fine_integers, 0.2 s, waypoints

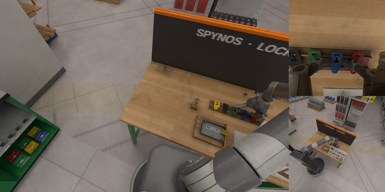R 600 -372 871, 0 -1 -100, -10 -99 1, 27, tips 0 -27 158, 30 124 158, 0 23 160, -30 119 162. Base. Head 17 58. Camera 6 177 1735, 51 16 -84, 29 -96 0
60006,-37189,87051,31291,-1569,18,2712,0,-2699,15827,3034,12374,15775,0,2343,16047,-3034,11872,16219,0,0,0,2970,10039

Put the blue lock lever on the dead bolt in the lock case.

60001,-37193,86985,31294,-1568,10,1223,0,-2599,15628,3034,11674,16375,0,1943,15747,-3034,11772,16219,0,-1,0,2969,10034
